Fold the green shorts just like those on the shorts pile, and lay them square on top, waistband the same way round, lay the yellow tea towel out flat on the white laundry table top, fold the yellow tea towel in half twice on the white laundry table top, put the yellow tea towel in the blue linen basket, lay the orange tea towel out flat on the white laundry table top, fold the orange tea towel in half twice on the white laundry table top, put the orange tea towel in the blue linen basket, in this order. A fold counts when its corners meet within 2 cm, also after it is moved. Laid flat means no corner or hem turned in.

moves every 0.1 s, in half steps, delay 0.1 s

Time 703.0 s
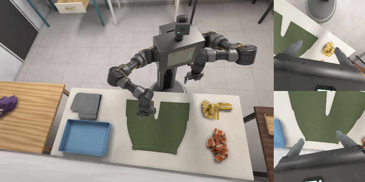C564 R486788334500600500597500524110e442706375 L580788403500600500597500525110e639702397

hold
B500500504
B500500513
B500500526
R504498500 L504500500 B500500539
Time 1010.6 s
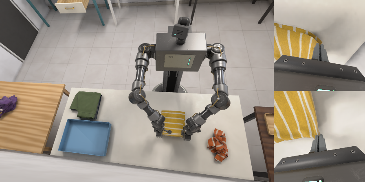C564 R511849307507599486487487402002e472748357 L560849301490599488489487401003e608750343

R497522468488502503500 L497522468488498499500
R497522468488502503500 L497522468488500499500
R495520470490500503500 L497518468488500499500
R495516474490500503500 L498516476490498501500
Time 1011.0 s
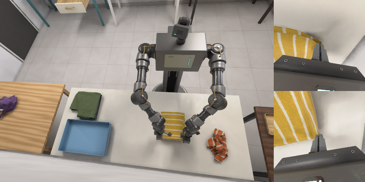C564 R510854300504597478486478403002e476754357 L559854293490597479490478403003e605755344

R498510480492500503500 L496510482492500501500
L499506490
R500500496
hold
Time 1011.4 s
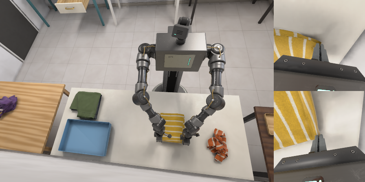C564 R510856296503596474487474404002e477756357 L558856290490596475490474404003e604757344

L500498500
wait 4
L500498500
hold
hold
hold
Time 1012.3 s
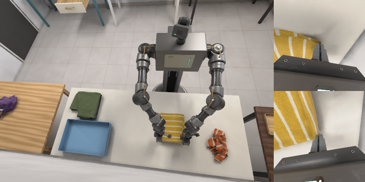C564 R510856296503596474487474404002e477756357 L558856290490596475490474404003e604757344

R505496508 L505496508502498500500
R510490515502500500500 L512490515504498500500
R516482522506498499500 L517482524506498499500
R521476528508498499500 L519476532506498499500
R519472532508498499500 L520472536508498499500
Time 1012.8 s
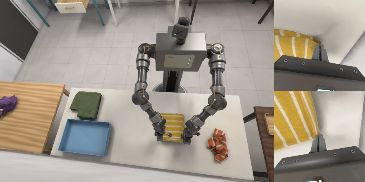C564 R512854299504597476487477404002e476753356 L561854294491597478491477403003e609753343

R515470533508498499500 L518472536508500497500e526466495
R509470533508498497500 L510472535510500499500
R505468532510498497500 L508470535510498499500
R503466532510498499500 L503466532510500499500
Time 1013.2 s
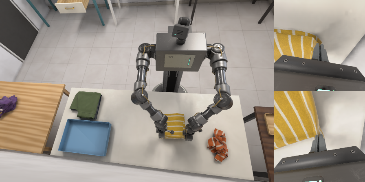C564 R515848306505598481488482402002e473747356 L564848301491598483492483402003e614747342

R505464530510498499500 L503464530510500499500
R505464530510500499500 L503462530510500499500
R501468532510500499500 L503466532510500499500
R502478538510500499500 L502478538510502499500
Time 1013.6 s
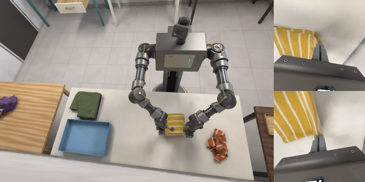C564 R516840313506599488489489401002e471741357 L565840308492599490492489401003e617741342

R504494544508498499500 L504494542508500499500
R504508544506498499500 L504510542506500499500
R504520540504500502500 L504520542
R504526538504500502500 L504526542504500500500e506510497
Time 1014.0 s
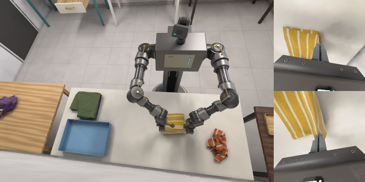C564 R517840321507600493490494401002e468741357 L565840316493600495491494401003e620742342

R504528538504500500500 L504528538504500500500
R504530538 L502528536
R504530538502500502500 L504530536502500498500
R504530536 L504530536500500496500
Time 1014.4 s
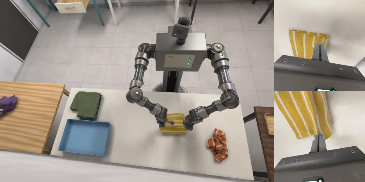C564 R517846329507600495490496401002e467746357 L566846324493600497491496400003e621745342

R503530534500500502500 L503530534
R503530532498500502500 L503530534498500498500
R503532532498500504500 L503532532498500498500
R502526524 L502526524
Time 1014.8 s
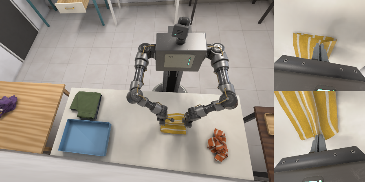C564 R518852336504600495490495401002e467750358 L567852331495600496491495401003e621750343

R502520518 L502520518500500498500
R501510510
R500504504 L500504502
L500500500
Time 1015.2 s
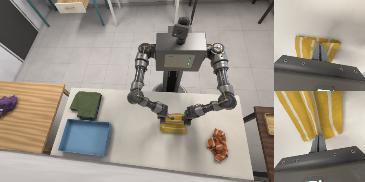C564 R519856339503600495490495401002e468752358 L567856334496600495491495401003e620752343

hold
hold
hold
R500502504500500502500 L501502506500500498500
R501504510 L501506512
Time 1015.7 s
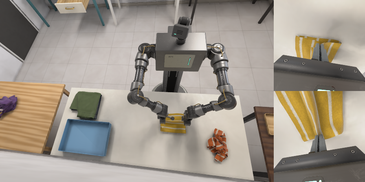C564 R519856339503600495490495401002e468752358 L567856335496600495491495401003e620752343

R502510516500498504500 L504510520502498498500
R502514518500496504500 L504514524502498496500
R502518520502496504500 L505518526502498496500
R500520518502498504500 L502520522502498496500
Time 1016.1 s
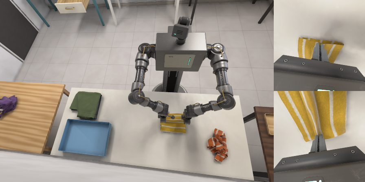C564 R519859343501600495492496400002e470754358 L568859339499600496492496400003e619755343

R500524516 L502524518
R501524514 L502524516
R501520512 L501522512
R501516508 L501514506
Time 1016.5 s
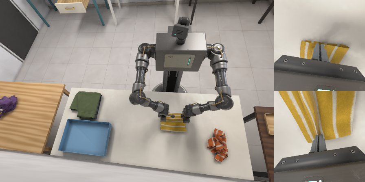C564 R519864346500600496492496400002e471758358 L568864342500600496493496400003e618759344

L500508504
Le494494499
hold
hold
